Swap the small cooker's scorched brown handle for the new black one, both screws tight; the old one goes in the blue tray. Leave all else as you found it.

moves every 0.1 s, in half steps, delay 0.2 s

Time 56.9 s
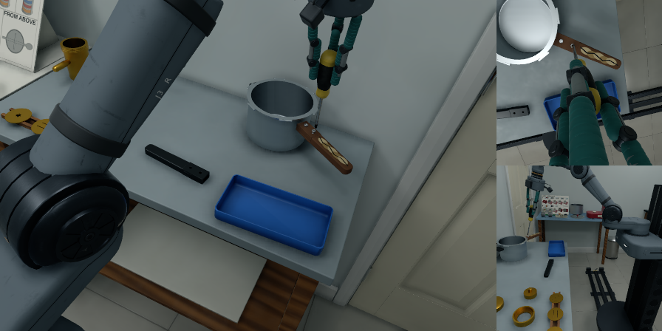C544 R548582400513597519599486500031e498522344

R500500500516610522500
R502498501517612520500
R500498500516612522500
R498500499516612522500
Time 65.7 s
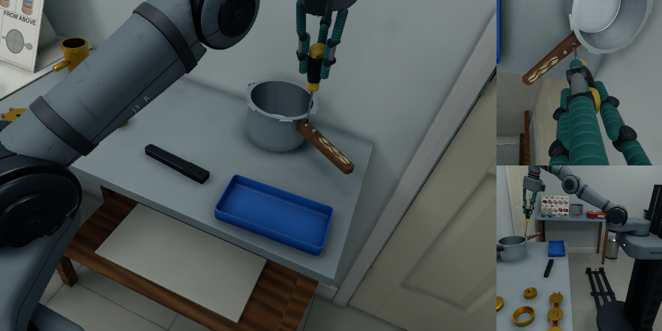C544 R544583405514597519439494579031e497540356

R501508498487412482500
R501508498482392477500
R500508500481388477500
R501506498480386478500
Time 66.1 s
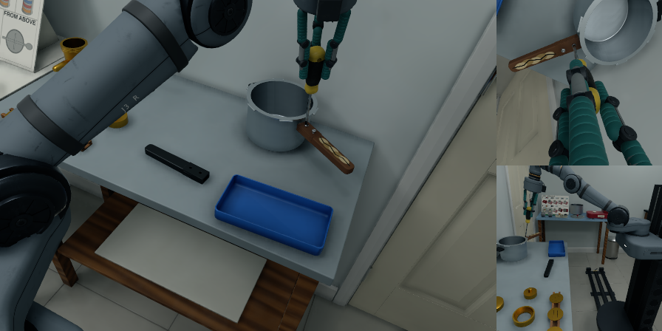C544 R544584405514597520411504546031e495539355

R499504497481388479500
R502504496481388479500e499482493
R501504498481388479500
R501504498481388479500
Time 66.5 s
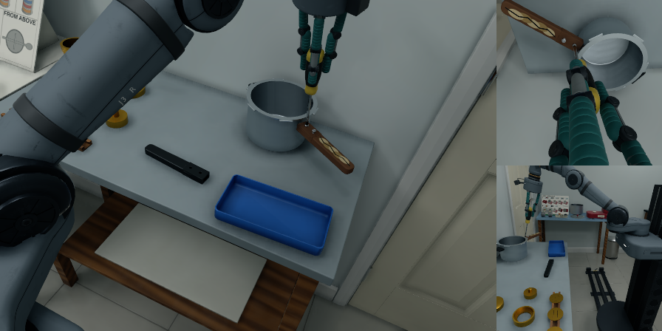C544 R544585405515597519409521464031e493534354

R499504497481388479500
R499504497481388479500e500488496
R499504497481388479500
R498504499481388479500
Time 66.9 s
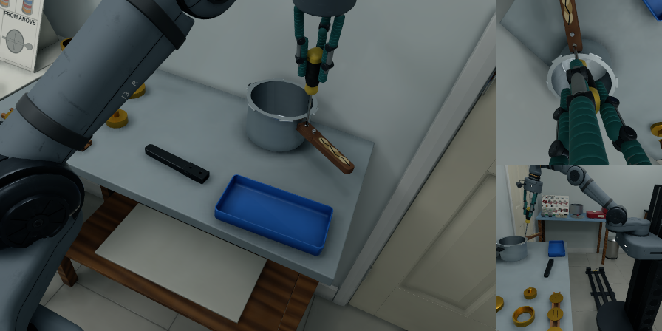C544 R544585405515597520470523407031e492530352

R499504497481386479500
R499504497481388479500
R499504497481388479500
R499504497481388479500
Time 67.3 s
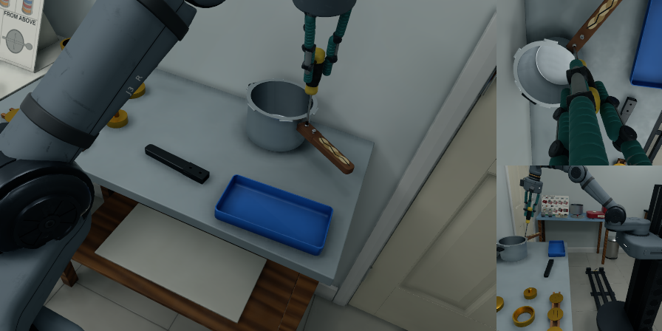C544 R544585405515597520553510416031e492526350

R499504497481388479500
R499504497481388479500e510500498
R501504498481388479500
R500504500481388479500
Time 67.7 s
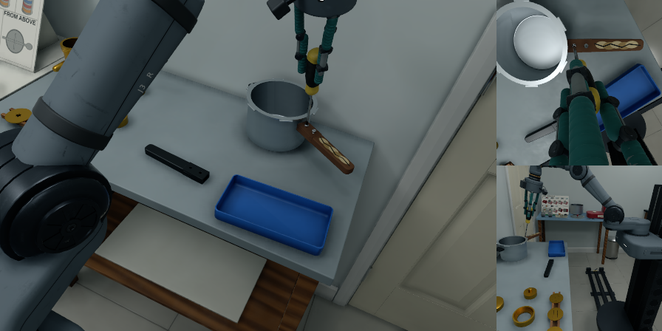C544 R544585405514597520598489482031e494523348

R500502500481388479500
R498502499482388477500
R498504499482388477500
R499502497481390479500
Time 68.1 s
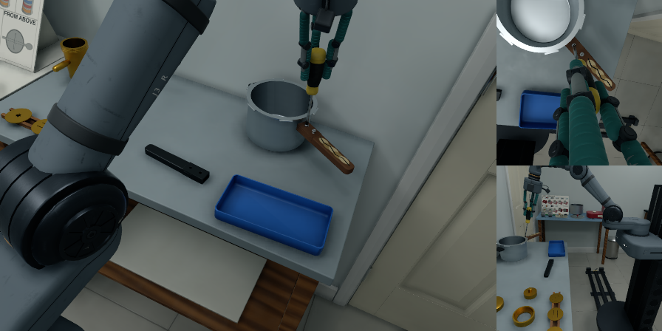C544 R544585405514597519575477562031e496522347

R501502498483396480500
R499502497490434488500
R499502497495476497500
hold
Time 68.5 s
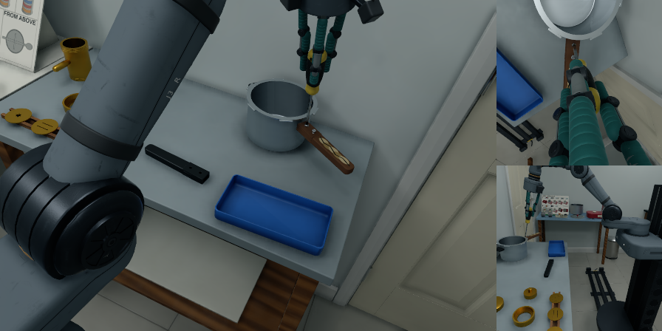C544 R544585405514597520506479598031e498521345

hold
R498494499
R499488502499508502500
R503488504507546508500
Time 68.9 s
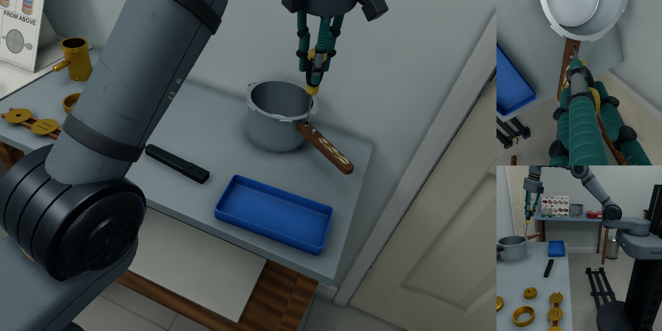C544 R544585405514597519502480598031e498521345

R501494503511588517500
R500498500514608521500
R500500500516612522500
R500498500517612520500e484504510
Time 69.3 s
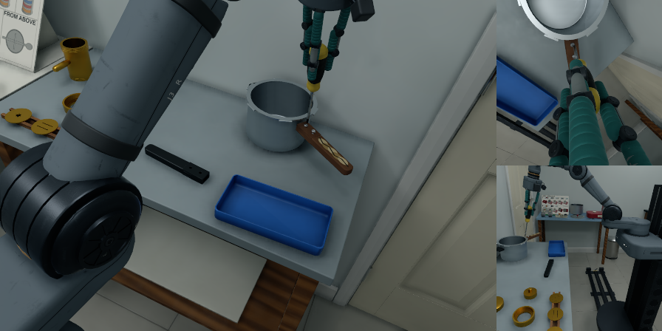C544 R544583405513597518545478587031e499523347

R500498500516612522500
R497500501516612522500
R500502500514612521500
R501500498514612521500
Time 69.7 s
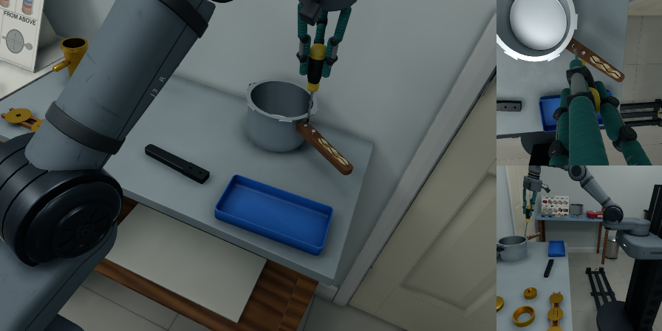C544 R544583406513597519596483521031e496524348

R500498500516610522500
R500500500516610522500
R500500500516612522500
R501498503517612520500e494520515
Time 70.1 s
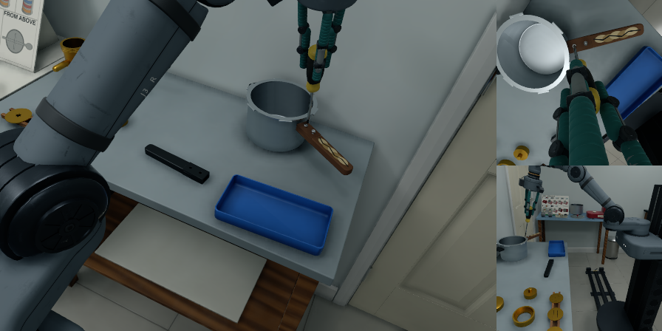C544 R544583405514597519581500441031e495526350

R500500500516612522500
R498500499516612522500
R500500500514612521500
R500500500514610521500
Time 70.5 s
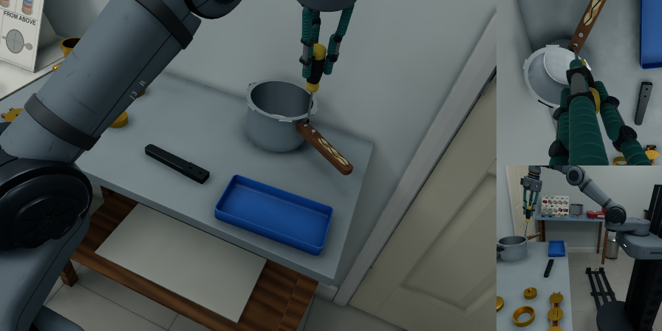C544 R544583405514597519509518402031e494530352

R500500500516610522500
R500500500516612522500e506526510
R500500500516612522500
R500500500516612522500
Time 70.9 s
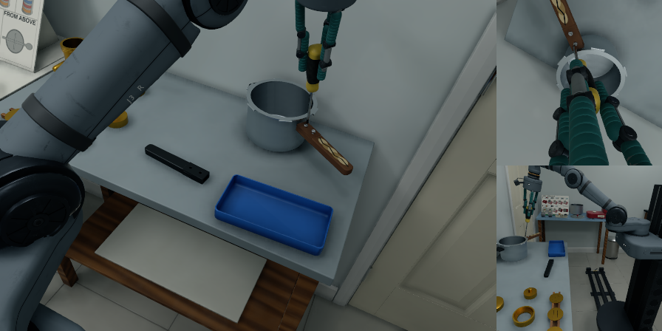C544 R544583405514597519432523430031e494533354

R500500500516612522500
R500500500516612522500
R500500500515612523500e507510504
R500500500515610523500e506500501
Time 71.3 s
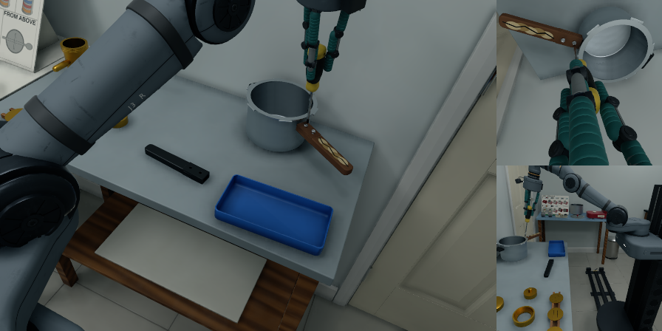C544 R544583406514597519401513508031e495538356

R500500500514604521500
R498506499509566514500e499506502
R498512499501516503500e490498497
R498510499493458492500e488486494
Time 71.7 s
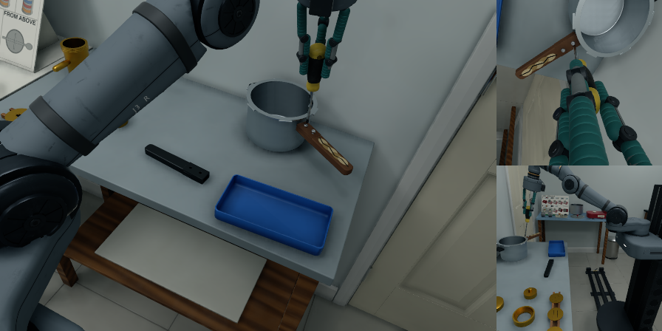C544 R544583405514597519434495575031e497540356

R499504497489412483500e488478489
R501504498484392478500
R500504500482388477500
R500504500482388477500
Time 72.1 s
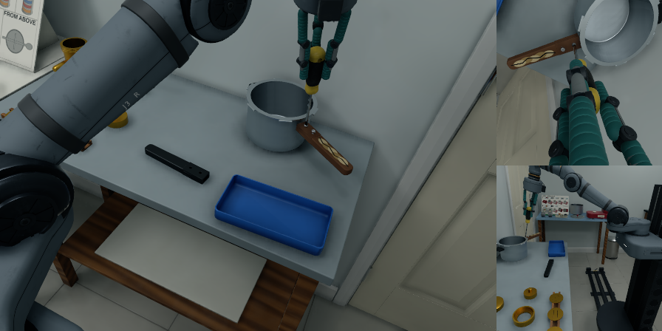C544 R544585405514597519410504544031e494538355

R503504499484388478500
R502504501484388478500
R502504501482390477500
R502502501482390477500
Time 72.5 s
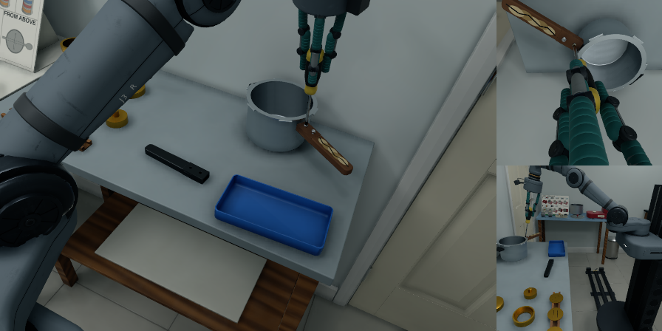C544 R544585405514597519410521462031e493532353

R503502499484388478500
R503502499484388478500e503490495
R503502499484388478500
R502502501483390476500
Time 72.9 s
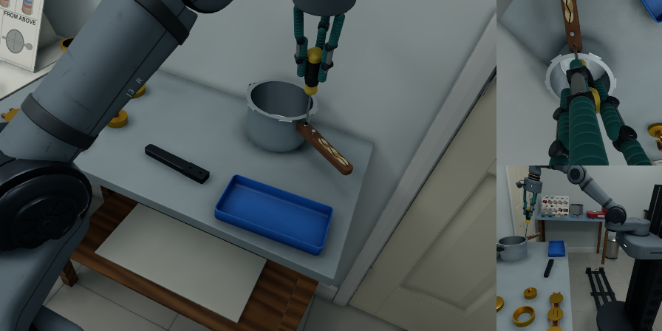C544 R544585405514597519472523407031e493528351

R502502501483390476500
R503502499483388476500
R504502500484388478500
R504502500484388478500
